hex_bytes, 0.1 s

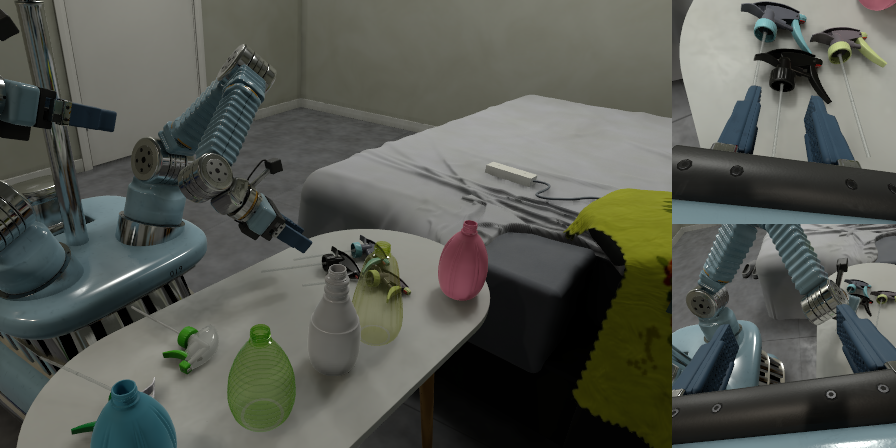R -352 208 729, 47 36 81, 87 0 -50, 94. L -51 485 897, 71 64 28, 36 0 -93, 43. Camera 571, 2 45 89, 100 -4 0

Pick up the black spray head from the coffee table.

8008008008008008000007E380A8AD80B8017F88B3
